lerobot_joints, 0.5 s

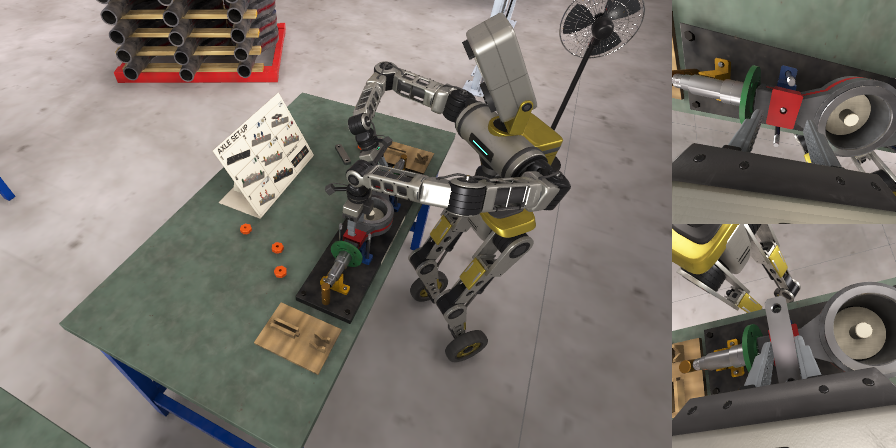R joints 96 61 -100 114 -58 81 -85, 328 -180 988, -36 38 -85, 72 69 0, 30. L joints 106 6 -113 67 -66 77 9, 516 11 993, 1 0 -100, -73 -69 0, 58. Torso joints 426. Base. Camera 878 791 1933, -24 -63 -74, -94 35 1
{"right_j1.pos": 96.1, "right_j2.pos": 60.9, "right_j3.pos": -100.1, "right_j4.pos": 113.6, "right_j5.pos": -57.8, "right_j6.pos": 80.6, "right_j7.pos": -85.5, "right_grip.pos": 27, "left_j1.pos": 106.3, "left_j2.pos": 5.8, "left_j3.pos": -113.2, "left_j4.pos": 67.0, "left_j5.pos": -66.4, "left_j6.pos": 77.2, "left_j7.pos": 8.7, "left_grip.pos": 53, "t1.pos": 426.2, "forward.pos": 0.0, "left.pos": 0.0, "turn_left.pos": 0.0}

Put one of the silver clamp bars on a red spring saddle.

{"right_j1.pos": 95.0, "right_j2.pos": 60.8, "right_j3.pos": -100.4, "right_j4.pos": 113.4, "right_j5.pos": -58.7, "right_j6.pos": 79.9, "right_j7.pos": -86.1, "right_grip.pos": 18, "left_j1.pos": 106.3, "left_j2.pos": 5.8, "left_j3.pos": -113.2, "left_j4.pos": 67.0, "left_j5.pos": -66.4, "left_j6.pos": 77.1, "left_j7.pos": 8.7, "left_grip.pos": 53, "t1.pos": 426.3, "forward.pos": 0.0, "left.pos": 0.0, "turn_left.pos": 0.0}
